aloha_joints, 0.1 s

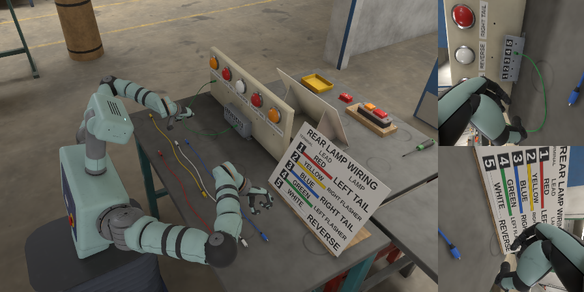R joints 100 81 -76 122 91 -115 90, 538 -318 135, 2 -57 -82, 100 0 3, 14, tips 14 21 91, 15 58 92, 5 36 62. L joints 98 84 -75 126 88 -109 83, 529 318 134, 8 57 -82, -99 10 -3, 14, tips 14 -21 90, 14 -58 92, 5 -37 62. Torso joints 168. Base. Camera 29 -924 1089, 37 67 -65, 87 -49 -1
[1.716, 1.470, -1.308, 2.198, 1.528, -1.909, 1.456, 0.17, 0.014, -0.021, 0.090, 0.014, -0.058, 0.092, 0.005, -0.037, 0.062, 1.738, 1.407, -1.328, 2.124, 1.591, -2.012, 1.565, 0.17, 0.014, 0.021, 0.091, 0.015, 0.058, 0.092, 0.005, 0.036, 0.062, 0.168, 0.000, 0.000, 0.000]

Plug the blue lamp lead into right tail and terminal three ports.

[1.689, 1.457, -1.319, 2.202, 1.492, -1.899, 1.475, 0.17, 0.014, -0.021, 0.090, 0.014, -0.058, 0.092, 0.005, -0.037, 0.062, 1.705, 1.403, -1.336, 2.128, 1.548, -1.989, 1.571, 0.17, 0.014, 0.021, 0.091, 0.014, 0.057, 0.091, 0.005, 0.036, 0.062, 0.168, 0.000, 0.000, 0.000]
